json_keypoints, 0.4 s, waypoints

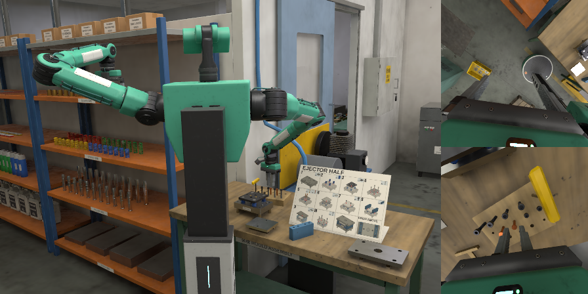R 639 -251 98, 0 0 -100, 68 74 0, 22. L 301 504 643, 0 0 -100, 0 -100 0, 110. Base. Camera -1424 -196 773, 97 11 -22, 10 -99 -4
{"right": {"points": [639.6, -251.0, 217.9, 625.0, -266.6, 98.0, 653.2, -235.9, 97.9]}, "left": {"points": [300.7, 504.2, 762.5, 300.5, 439.0, 642.6, 300.6, 569.0, 642.4]}, "base": [0.0, 0.0, 0.000]}

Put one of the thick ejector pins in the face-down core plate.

{"right": {"points": [639.7, -250.8, 198.8, 625.3, -266.4, 78.9, 653.4, -235.7, 78.7]}, "left": {"points": [301.0, 504.3, 762.4, 300.8, 439.2, 642.4, 300.8, 569.2, 642.3]}, "base": [0.1, 0.2, 0.000]}
